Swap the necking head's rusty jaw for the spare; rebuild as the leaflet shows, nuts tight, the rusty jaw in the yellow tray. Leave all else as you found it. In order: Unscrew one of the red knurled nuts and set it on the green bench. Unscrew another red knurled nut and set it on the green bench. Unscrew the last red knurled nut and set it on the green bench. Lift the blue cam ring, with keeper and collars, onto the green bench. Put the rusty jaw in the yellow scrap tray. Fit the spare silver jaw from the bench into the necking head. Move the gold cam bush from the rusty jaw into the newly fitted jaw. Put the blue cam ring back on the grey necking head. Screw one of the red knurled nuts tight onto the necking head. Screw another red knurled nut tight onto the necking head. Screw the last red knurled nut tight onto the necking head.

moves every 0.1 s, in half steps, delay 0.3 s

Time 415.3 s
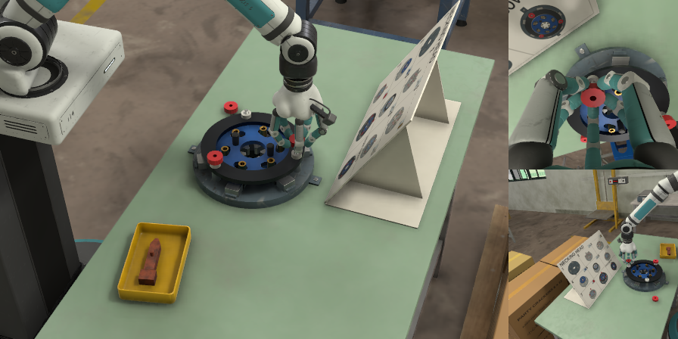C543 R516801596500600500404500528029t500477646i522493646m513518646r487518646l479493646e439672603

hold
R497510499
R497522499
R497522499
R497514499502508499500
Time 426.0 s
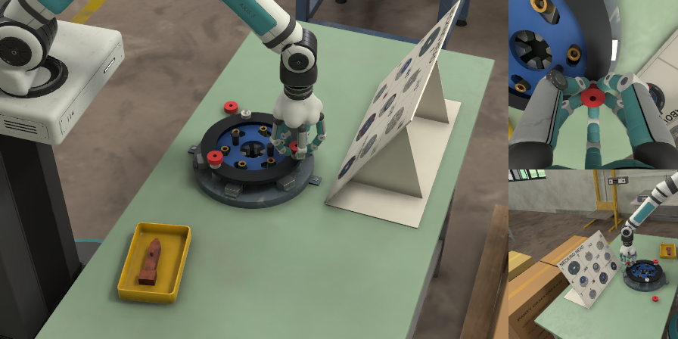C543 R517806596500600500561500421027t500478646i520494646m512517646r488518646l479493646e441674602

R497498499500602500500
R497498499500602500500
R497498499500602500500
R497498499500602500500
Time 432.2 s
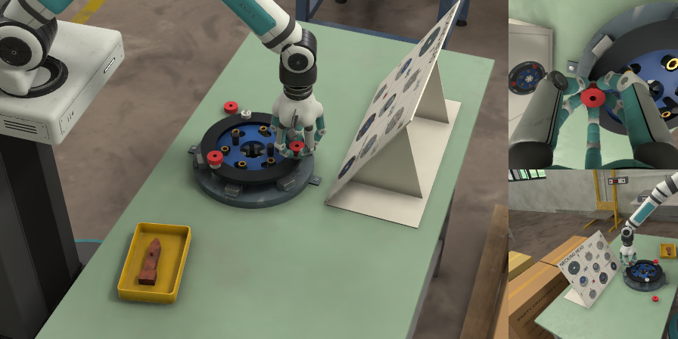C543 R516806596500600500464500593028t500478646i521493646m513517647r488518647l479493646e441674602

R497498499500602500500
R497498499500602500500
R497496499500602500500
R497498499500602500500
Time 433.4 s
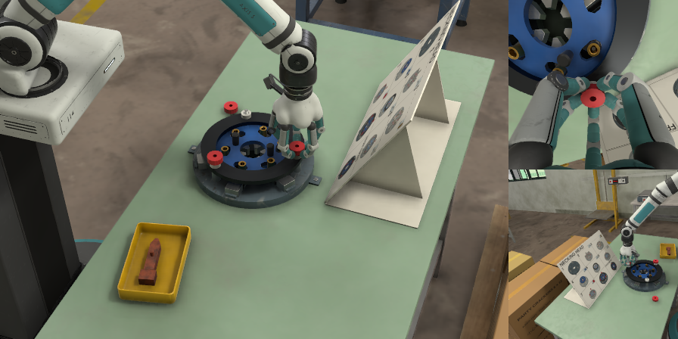C543 R517806596500600500591500459027t500478646i521494646m512517646r488518646l479493646e442674602

R497498499500602500500
R497498499500602500500
R497498499500602500500
R497498499500602500500
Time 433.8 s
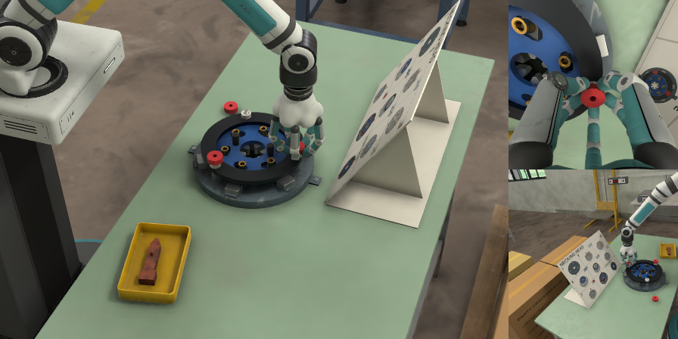C543 R517806596500600500535500406027t500478646i521494646m512517646r488518646l479493646e442674602

R497498499500604500500
R497498499499604498500
R497498499499602498500
R497498499502602499500i480504489m486482487l521507488
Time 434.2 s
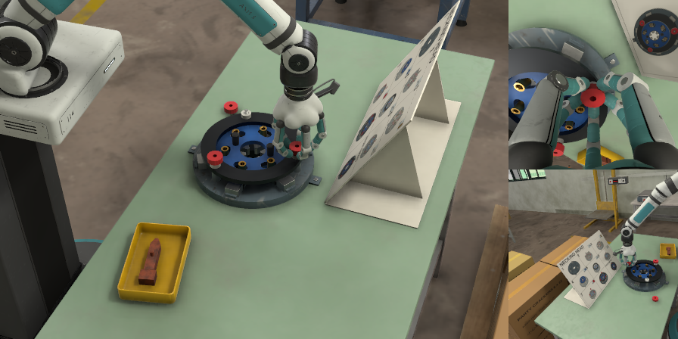C543 R516806596500600500459500409027t500478646i521494646m512517646r488518646l479493646e442674602

R497498499502594499500r511480488
R497498499500558500500
R498498501500520500500
hold
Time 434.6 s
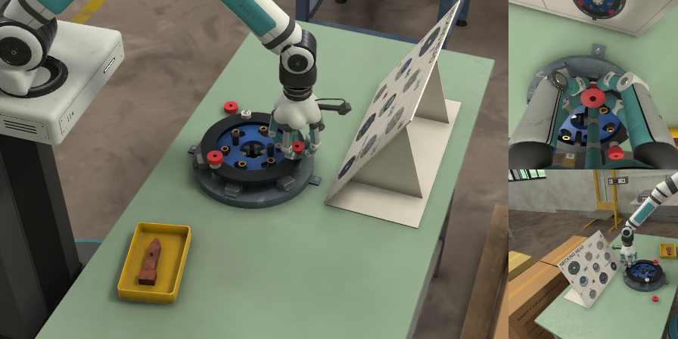C543 R516806596500600500406500465027t500478646i521494646m512517646r488518646l479493646e441674602

hold
R497498499500496500500t500508496i489502495m493490494r506490494l511504494
R497498499500494500500t500501500i499500500m500499500r501500500l501500500
R497498499500494500500t500499500i501500500m501500500r500501500l499500500
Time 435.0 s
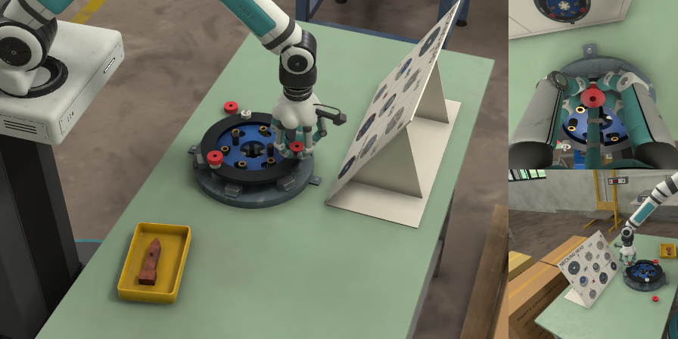C543 R516806596500600500400500491027t500478646i521493646m512517646r487518646l479493646e441674602

R498498501500494500500m500501500
R497498499500494500500t500499499i500500499m500500499r500500499l500500499
R497498499500488500500i500499499m500501499r499500499l499500499
R497498499500454500500t500496500i503498500m502503500r498503500l496499500
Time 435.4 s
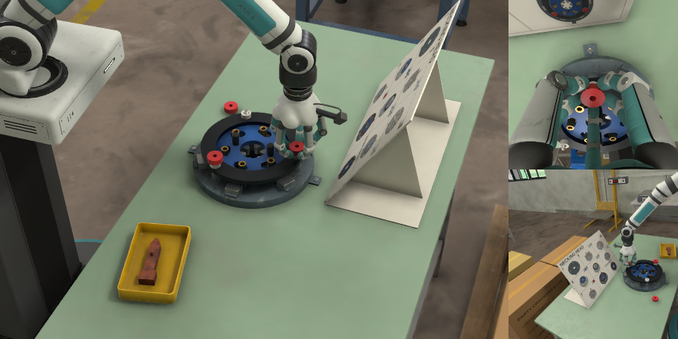C543 R516806596500600500401500488030t500477647i522493646m513518647r487519647l478492647e441674602

R497498499500416500500t500497500m502503500r498503500l496499500
R497498499499400498500t500498500m502502500l498500500
R497498499499396498500m502502500l499500500
R497498499500396500500
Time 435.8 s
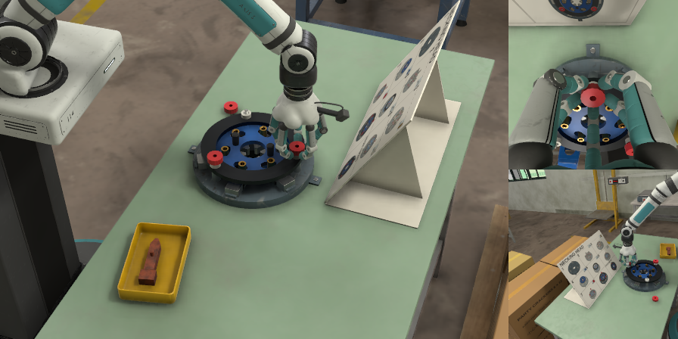C543 R516806596500600500405500470033t500475646i524493646m514520646r486520646l477491646e442674602

R497498499500398500500
R497498499500398500500t500499500i501500500
R497498499500396500500
R498498501500396500500
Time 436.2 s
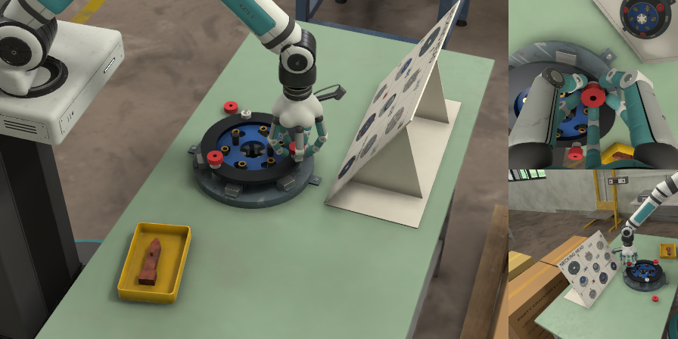C543 R516806596500600500445500416038t500473646i526492646m516522647r484522647l474491646e441674602

R497498499500396500500
R497498499500396500500
R499498498500398500500
R499498498500398500500
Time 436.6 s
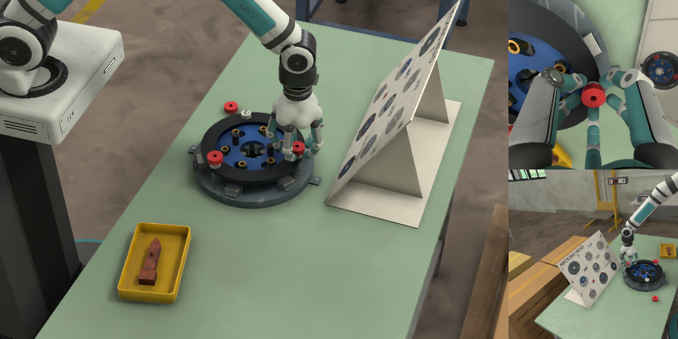C543 R516806596500600500531500405040t500472646i526492646m516523647r484522647l474491646e441674602

R497498499500396500500
R497498499500396500500
R497498499500398500500
R497498499500398500500
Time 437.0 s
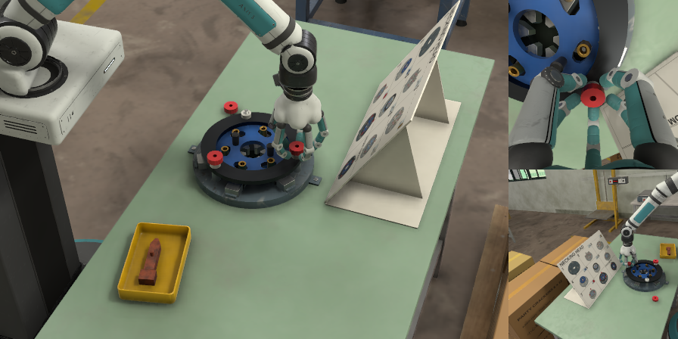C543 R517806596500600500589500455040t500472646i527492646m516523647r484522647l474491646e442674602

R497498499500396500500
R497498499500396500500
R497498499500396500500
R498498501499396498500
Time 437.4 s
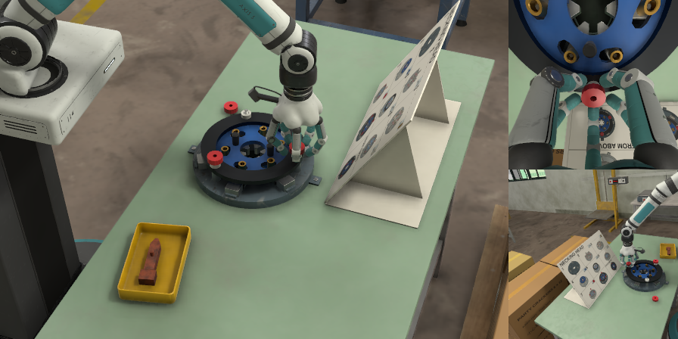C543 R516806596500600500595500532040t500472646i527492646m516523647r484522647l474491646e442674602

R498498501499398498500
R497496499500398500500
R497498499500396500500
R497498499500396500500
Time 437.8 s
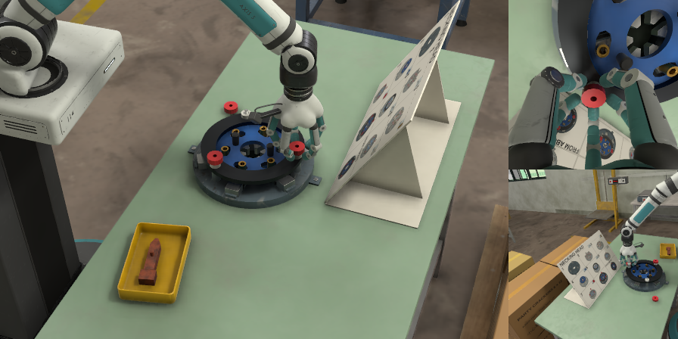C543 R517806596500600500543500590040t500472646i527492646m516523647r484522647l474491646e442674602

R497498499500398500500
R497498499500398500500
R497498499499396498500
R497498499499396498500
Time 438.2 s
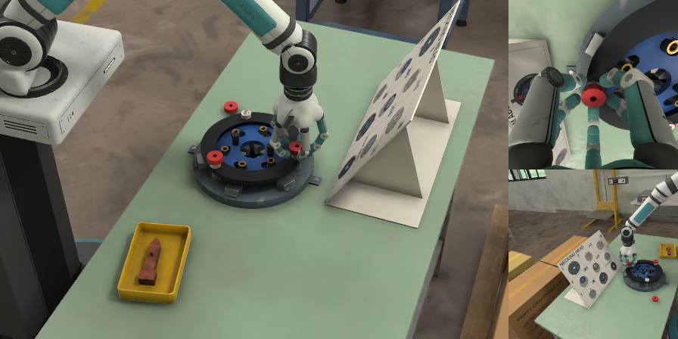C543 R516806596500600500475500597040t500472646i527492646m516523647r484522647l474491646e442674602

R497498499500424500500
R497498499500468500500
hold
R497498499502500499500
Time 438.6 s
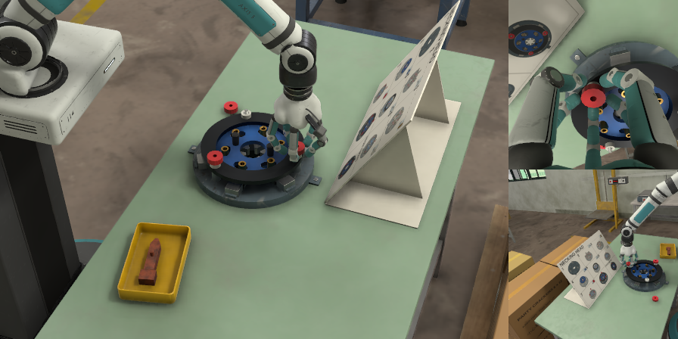C543 R516806596500600500409500541040t500472646i527492646m516523647r484522647l474491646e441674602

hold
R497498499500500500500
hold
Rm500499500
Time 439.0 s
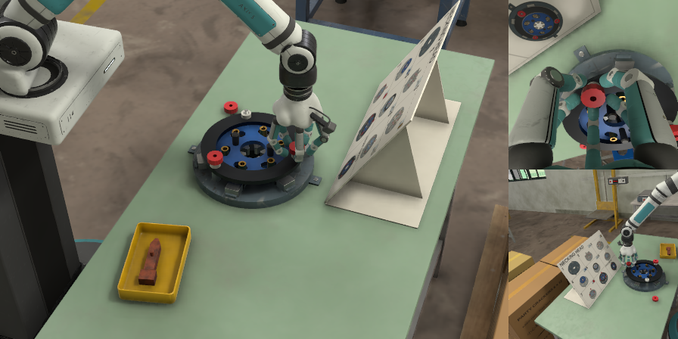C543 R516806596500600500404500528040t500472646i527492646m516523647r484522647l474491646e441674602

Rt500503500i497501500m498496500r502497500l503502500
R497498499500502500500t500506500i494502500m496494500r504494500l506503500
R497498499500530500500t500509500i491503500m496494500r506492500l509503500
R497498499500572500500t500504500i496501500m496496500r503496500l504501500
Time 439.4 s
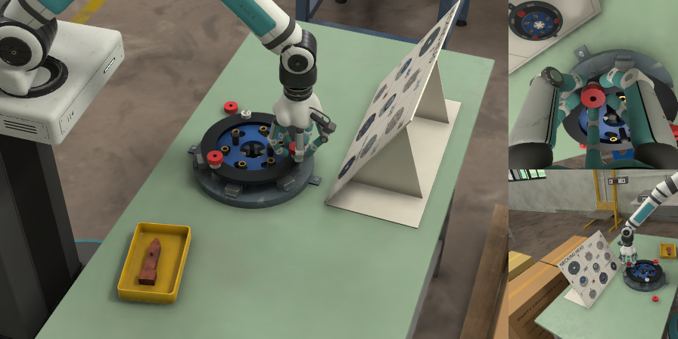C543 R516806596500600500404500528040t500472646i526492646m516523647r484522647l474491646e442674602

R497498499500596500500t500500499i499500499m498498499r501498499l502500499
R497498499500600500500t500508495i487504492m491488492r508487491l513504492
R497498499500602500500t500516491i477507486m485480485r514479485l523507486
R497498499500602500500t500521488i472509481m482476480r517475480l529509480
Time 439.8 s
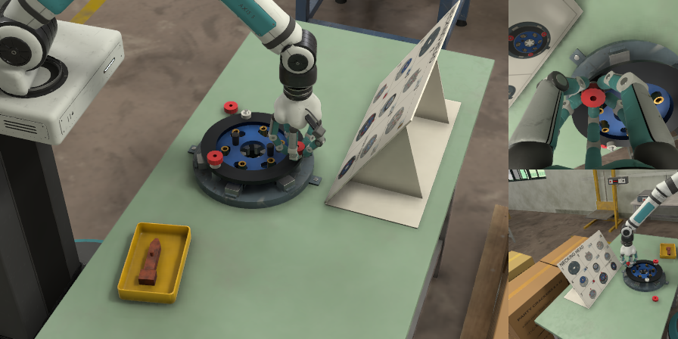C543 R516806596500600500415500552030t500477647i522493647m514518648r487519648l478493648e441674602

R497496499500602500500t500520489i473509483m483477482l528509482
R497496499500602500500
R497496499500602500500i474508483r516476482
R497496499500602500500
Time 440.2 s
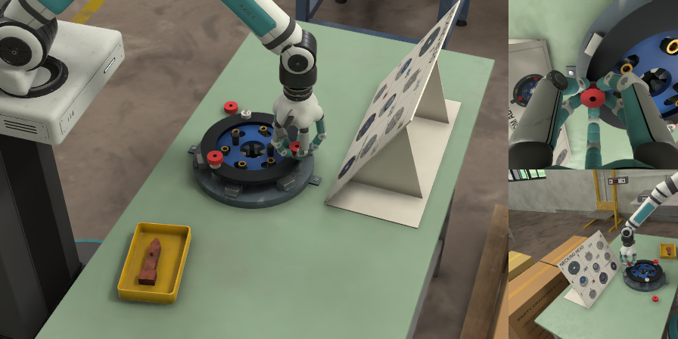C543 R516806596500600500485500599027t500478646i521494645m513517646r488518646l479493646e442674602

R497496499500602500500
R497496499502602499500
R497496499502602499500
R497494499500604500500
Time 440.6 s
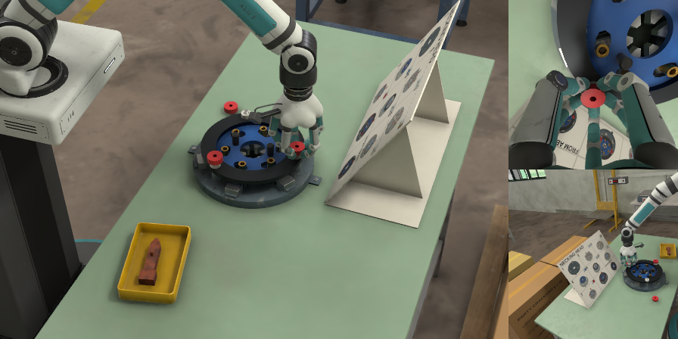C543 R516806596500600500560500580027t500478646i521494645m513517646r489518646l480493646e442674602

R497494499500604500500i474507483r515475482l527510482
R497494499500602500500
R497494499500602500500
R497494499500602500500
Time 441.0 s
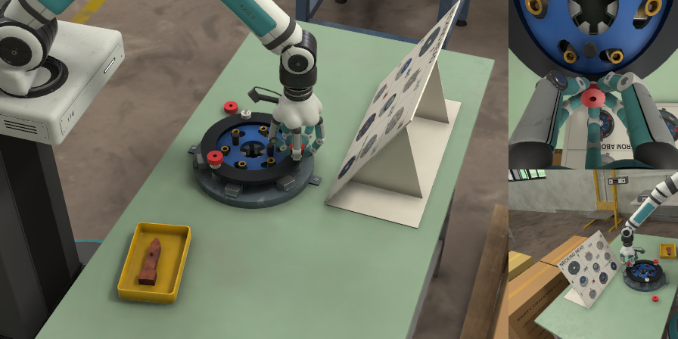C543 R517806596500600500597500524027t500478646i521494646m513517646r489518646l480493646e442674602

R497494499502602499500
R497494499502602499500
R497494499500602500500
R497494499500602500500
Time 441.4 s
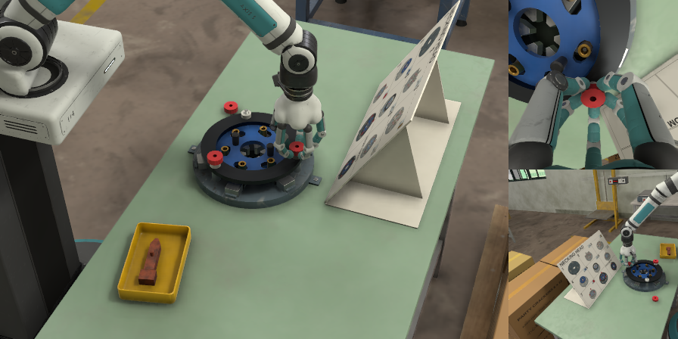C543 R517806596500600500580500440027t500478646i521494645m513517646r489518646l479494646e442674602

R497494499500602500500
R497494499500602500500m482478482r514474482
R497494499500602500500
R497494499500602500500
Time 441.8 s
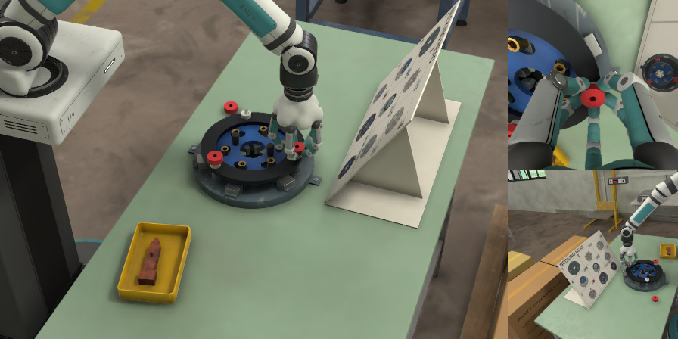C543 R516806596500600500514500401027t500478646i521494646m513516646r489518646l479494646e442674602

R497494499500602500500
R497494499499602498500
R497494499499602498500
R498494501500602500500
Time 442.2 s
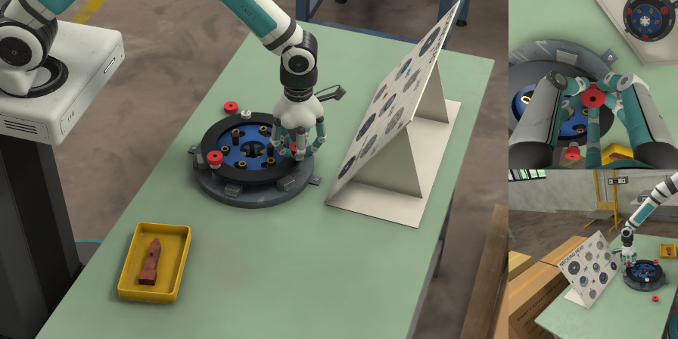C543 R516806596500600500448500414027t500478646i521494645m512517646r488518646l479493646e442674602

R498494501500576500500
R497494499500534500500
hold
Rr512473481l527507482
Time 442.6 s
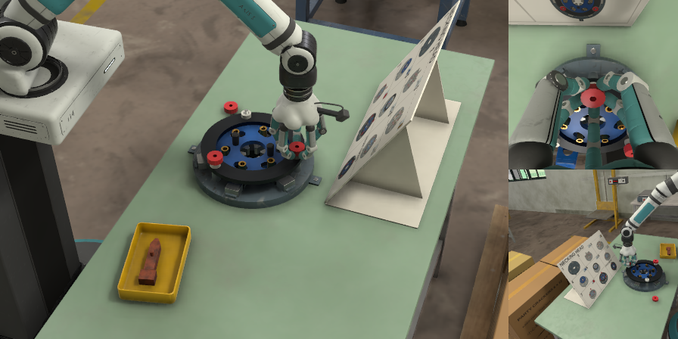C543 R516806596500600500402500483027t500478646i520493646m513516646r489518646l479494646e442674602

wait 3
R497490499
Ri474509483m480479482r511473481l528507482
hold
hold
R497498499500500500500
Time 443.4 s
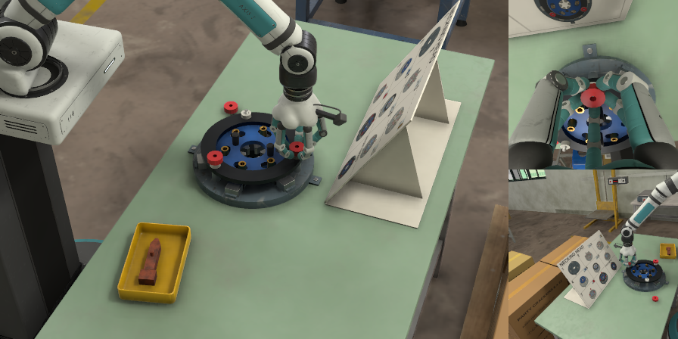C543 R516806596500600500401500490027t500478646i520493646m514516646r489518646l479494646e442674602

hold
hold
hold
R497492499500498500500t500512493i484506491m488487490r508483490l518505490
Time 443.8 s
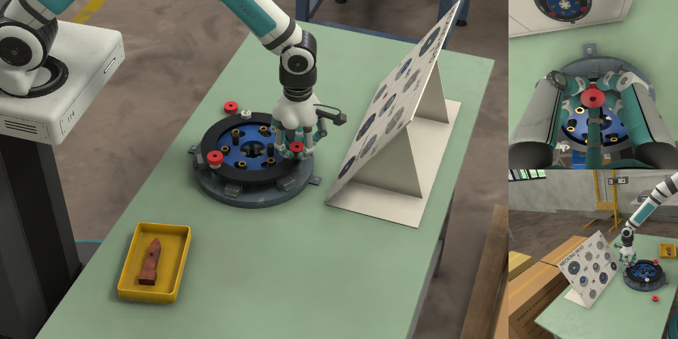C543 R516807596500600500401500489027t500478646i520493646m513516646r489518646l479494646e442674602

R497490499500496500500t500502499i497501499m498498499r501497499l503501499
R497490499500494500500t500499500i500499500m501500500r500501500l499500500
R497490499500492500500i500500499
R497492499500492500500t500500499i500500499m500500499r500500499l500500499
R497496499500486500500t500500499i500500499m500500499r500500499l500500499
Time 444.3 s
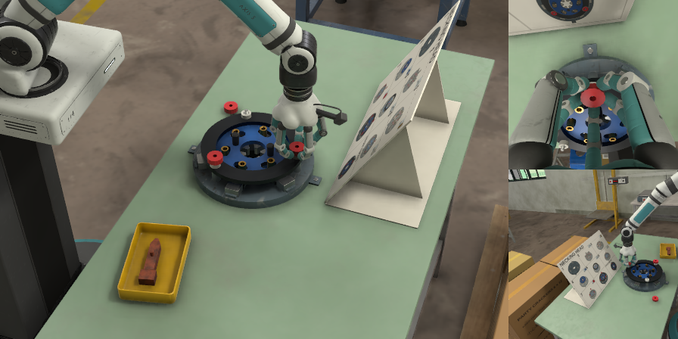C543 R516806596500600500401500487028t500477646i521493646m513517646r488518646l479493646e442674602

R497498499502452499500t500497499i502499499m501502499r498502499l498500499
R497498499502416499500t500497500
R497498499499400498500t500498500i502499500m502502500l498500500
R498498501499396498500m502502500r498502500
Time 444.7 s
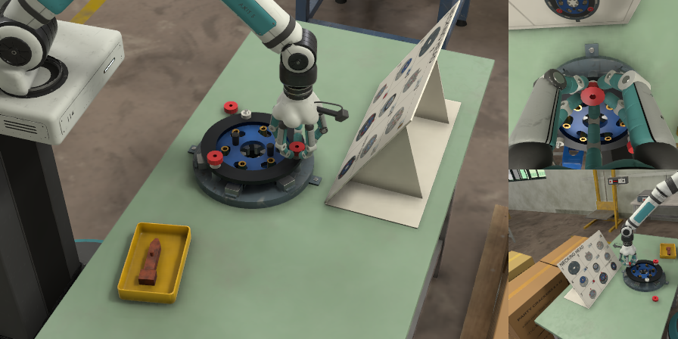C543 R516805596500600500402500481031t500476646i523492646m514518647r487520647l477493647e441674602

R498498501500396500500t500500501i501500501m501502501r498501501l499499501
R497498499500396500500i501500501
R497498499500398500500t500499501i501500501
R497498499500398500500m500501500l499500500
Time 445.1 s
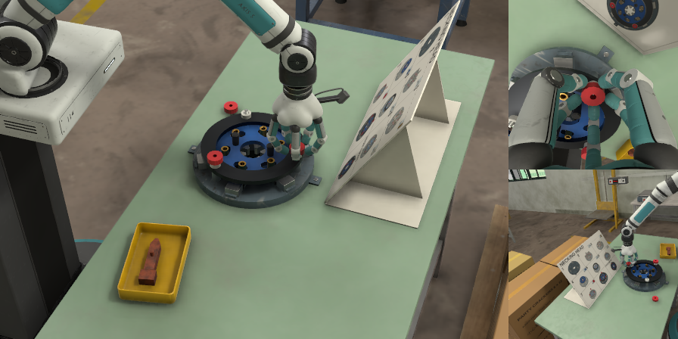C543 R516805596500600500432500427036t500473646i525492645m516520646r486521646l475493646e441674602

R497498499500396500500
R497498499500396500500
R497498499500396500500
R497498499500398500500
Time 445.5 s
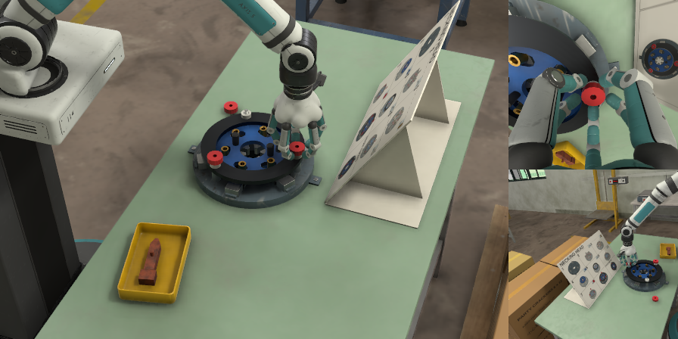C543 R516805596500600500504500400039t500473647i526491646m517522647r484522647l474492647e441674602

R497498499500398500500
R497498499500396500500
R497498499500412500500
R497498499502454499500
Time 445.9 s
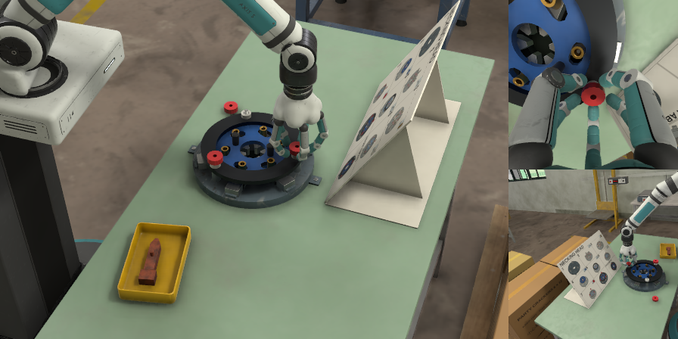C543 R516805596500600500581500441039t500472647i526491647m517522647r484522647l474492647e441674602

hold
hold
hold
hold
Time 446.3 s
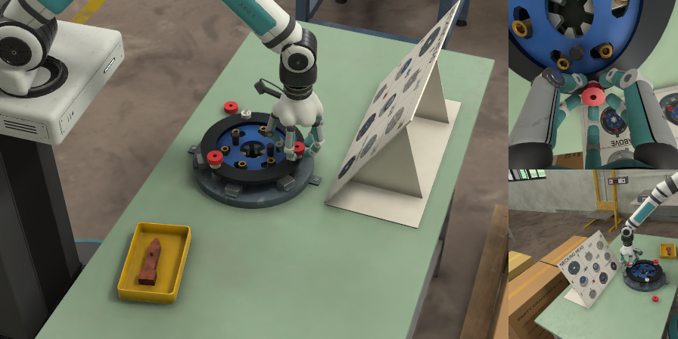C543 R516805596500600500600500496039t500472647i526491647m517522647r484522647l474492647e441674602

hold
R497500499
hold
R497500499
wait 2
